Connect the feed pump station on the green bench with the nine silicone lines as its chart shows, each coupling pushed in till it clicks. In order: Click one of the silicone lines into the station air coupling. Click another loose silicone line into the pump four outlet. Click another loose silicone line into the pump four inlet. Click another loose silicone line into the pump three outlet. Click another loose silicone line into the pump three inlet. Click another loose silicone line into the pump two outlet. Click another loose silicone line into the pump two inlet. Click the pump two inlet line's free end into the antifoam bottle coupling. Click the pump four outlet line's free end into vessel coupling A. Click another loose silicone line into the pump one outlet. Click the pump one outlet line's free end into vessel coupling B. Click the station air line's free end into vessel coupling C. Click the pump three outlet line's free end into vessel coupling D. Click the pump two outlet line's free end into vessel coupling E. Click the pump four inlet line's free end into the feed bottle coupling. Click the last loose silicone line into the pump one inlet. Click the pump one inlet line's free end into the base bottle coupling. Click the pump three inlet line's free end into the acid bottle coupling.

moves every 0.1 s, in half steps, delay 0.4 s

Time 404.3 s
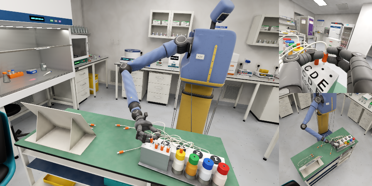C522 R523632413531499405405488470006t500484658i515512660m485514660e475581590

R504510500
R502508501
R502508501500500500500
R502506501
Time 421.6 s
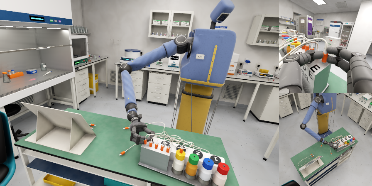C522 R515638416530500405405491470006t500484658i515512659m485513659e475581592

R503516502
R503518502
R503518502
hold
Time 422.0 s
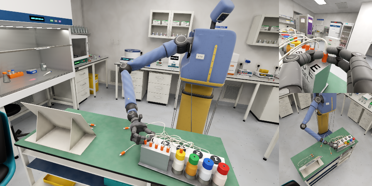C522 R516639416530500405405487470006t500484658i515512659m485513659e475580591

hold
R503508502
R503504502
R503502502
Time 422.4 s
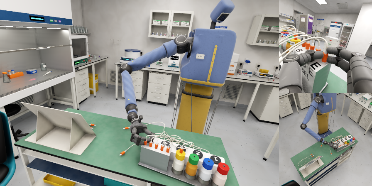C522 R516640416530500405406486470006t500484658i515512659m485513659e475581591

R503504502499500502500
hold
hold
R503498502
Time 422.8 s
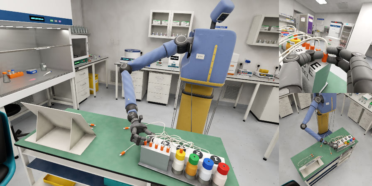C522 R516640416530501405406486470006t500484658i515512659m485513659e475581591

R503494502
hold
hold
hold
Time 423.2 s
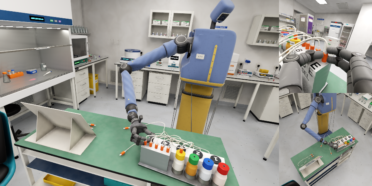C522 R516640416530500405406485470006t500484658i515512659m485513659e475581591

R503494502
R505492503
hold
hold
R505498503
